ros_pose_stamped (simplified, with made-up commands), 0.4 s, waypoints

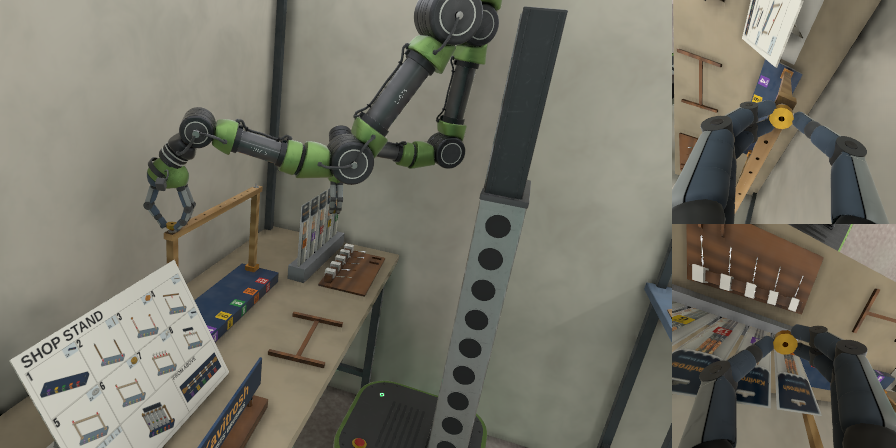R 396 -66 248, -8 8 -99, -46 88 11, 18, tips 0 -19 145, 12 16 146, -12 17 146. L 587 516 339, -3 -2 -100, 93 37 -4, 18, tips 0 17 145, 12 -17 147, -12 -18 146. Base. Camera -125 1424 794, 30 -88 -36, -93 -36 10
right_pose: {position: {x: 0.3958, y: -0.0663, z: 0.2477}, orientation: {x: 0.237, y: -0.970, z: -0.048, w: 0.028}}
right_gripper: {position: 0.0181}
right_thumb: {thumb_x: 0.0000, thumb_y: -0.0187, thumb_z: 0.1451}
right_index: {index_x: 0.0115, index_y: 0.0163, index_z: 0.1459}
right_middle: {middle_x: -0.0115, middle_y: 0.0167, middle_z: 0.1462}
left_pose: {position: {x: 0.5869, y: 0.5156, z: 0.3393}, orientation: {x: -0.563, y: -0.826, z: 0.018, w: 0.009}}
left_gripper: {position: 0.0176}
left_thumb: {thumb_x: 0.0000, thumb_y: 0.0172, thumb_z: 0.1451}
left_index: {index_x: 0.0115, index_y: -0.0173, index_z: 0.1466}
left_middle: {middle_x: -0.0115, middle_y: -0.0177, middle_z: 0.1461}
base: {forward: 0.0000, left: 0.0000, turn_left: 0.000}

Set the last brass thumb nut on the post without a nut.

right_pose: {position: {x: 0.4574, y: -0.0118, z: 0.3113}, orientation: {x: 0.477, y: -0.877, z: -0.046, w: 0.028}}
right_gripper: {position: 0.0034}
right_thumb: {thumb_x: 0.0000, thumb_y: -0.0100, thumb_z: 0.1425}
right_index: {index_x: 0.0115, index_y: 0.0092, index_z: 0.1436}
right_middle: {middle_x: -0.0115, middle_y: 0.0088, middle_z: 0.1438}
left_pose: {position: {x: 0.5869, y: 0.5157, z: 0.3391}, orientation: {x: -0.563, y: -0.826, z: 0.018, w: 0.009}}
left_gripper: {position: 0.0030}
left_thumb: {thumb_x: 0.0000, thumb_y: 0.0078, thumb_z: 0.1419}
left_index: {index_x: 0.0115, index_y: -0.0079, index_z: 0.1437}
left_middle: {middle_x: -0.0115, middle_y: -0.0102, middle_z: 0.1435}
base: {forward: 0.0000, left: 0.0001, turn_left: 0.000}
